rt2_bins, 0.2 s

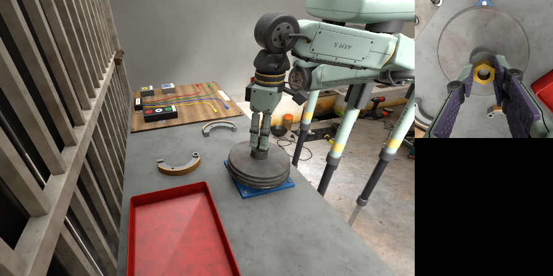R 512 380 117, 0 0 -100, 53 85 0, 26. Base. Camera 665 833 427, -3 -83 -55, -100 5 -3

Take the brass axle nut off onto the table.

0 128 128 128 128 128 132 254 128 128 128
